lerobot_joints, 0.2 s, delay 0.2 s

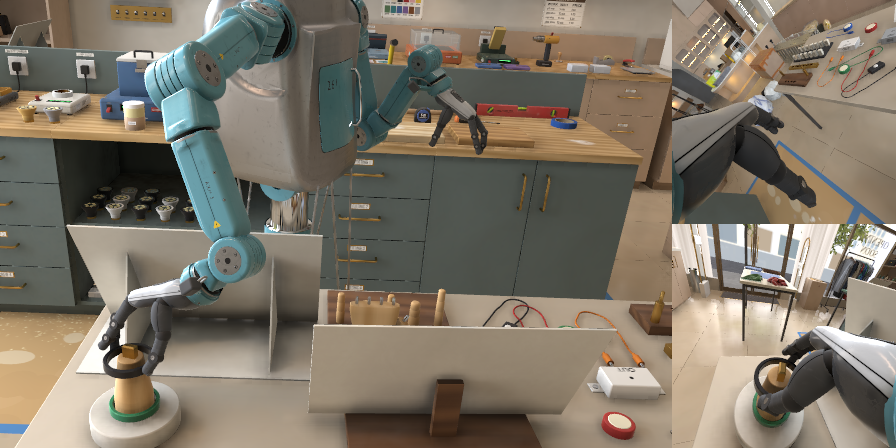R joints 68 83 -126 71 80 -76 -164, 91 -714 129, -14 -47 -87, -99 15 8, 73, tips 19 7 124, 21 98 126, 3 90 125. L joints 10 6 -15 141 -3 -112 15, 370 176 278, 0 0 -100, -100 0 0, 96, tips 15 12 123, 21 -106 124, 4 -106 125. Torso joints 450. Base. Camera 645 -1321 686, -33 86 -39, 92 38 5
{"right_j1.pos": 67.9, "right_j2.pos": 82.5, "right_j3.pos": -125.7, "right_j4.pos": 71.4, "right_j5.pos": 80.2, "right_j6.pos": -75.7, "right_j7.pos": -164.0, "right_grip.pos": 76, "right_thumb_x.pos": 18.5, "right_thumb_y.pos": 6.7, "right_thumb_z.pos": 124.3, "right_index_x.pos": 20.7, "right_index_y.pos": 98.4, "right_index_z.pos": 126.4, "right_middle_x.pos": 3.5, "right_middle_y.pos": 90.4, "right_middle_z.pos": 125.3, "left_j1.pos": 10.3, "left_j2.pos": 6.0, "left_j3.pos": -15.5, "left_j4.pos": 141.1, "left_j5.pos": -2.6, "left_j6.pos": -111.6, "left_j7.pos": 15.4, "left_grip.pos": 100, "left_thumb_x.pos": 15.1, "left_thumb_y.pos": 12.0, "left_thumb_z.pos": 123.1, "left_index_x.pos": 21.2, "left_index_y.pos": -105.7, "left_index_z.pos": 124.2, "left_middle_x.pos": 4.1, "left_middle_y.pos": -106.2, "left_middle_z.pos": 125.3, "t1.pos": 449.8, "forward.pos": 0.0, "left.pos": 0.0, "turn_left.pos": 0.0}

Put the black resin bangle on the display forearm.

{"right_j1.pos": 52.7, "right_j2.pos": 71.3, "right_j3.pos": -121.7, "right_j4.pos": 57.0, "right_j5.pos": 89.0, "right_j6.pos": -67.0, "right_j7.pos": -166.7, "right_grip.pos": 60, "right_thumb_x.pos": 18.3, "right_thumb_y.pos": 18.4, "right_thumb_z.pos": 123.6, "right_index_x.pos": 20.8, "right_index_y.pos": 101.6, "right_index_z.pos": 125.5, "right_middle_x.pos": 4.7, "right_middle_y.pos": 80.2, "right_middle_z.pos": 124.4, "left_j1.pos": 10.3, "left_j2.pos": 6.0, "left_j3.pos": -15.4, "left_j4.pos": 141.1, "left_j5.pos": -2.5, "left_j6.pos": -111.5, "left_j7.pos": 15.4, "left_grip.pos": 100, "left_thumb_x.pos": 15.1, "left_thumb_y.pos": 12.0, "left_thumb_z.pos": 123.1, "left_index_x.pos": 21.2, "left_index_y.pos": -105.7, "left_index_z.pos": 124.2, "left_middle_x.pos": 4.1, "left_middle_y.pos": -106.2, "left_middle_z.pos": 125.3, "t1.pos": 449.8, "forward.pos": 0.0, "left.pos": 0.0, "turn_left.pos": 0.0}
